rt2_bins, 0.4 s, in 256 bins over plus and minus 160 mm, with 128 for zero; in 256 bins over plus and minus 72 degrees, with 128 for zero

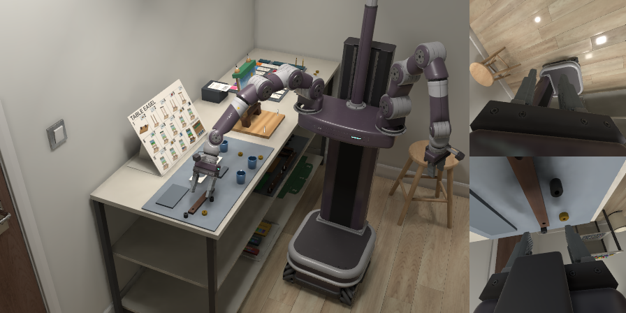R 676 -392 877, 58 2 -81, -4 100 -1, 61. L 192 410 948, -25 9 -96, 84 -47 -27, 40. Base. Camera 2012 473 2112, -73 -39 -56, -47 88 0

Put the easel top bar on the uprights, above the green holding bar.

0 125 123 115 128 128 128 146 128 128 128 128 128 128 146 128 128 128
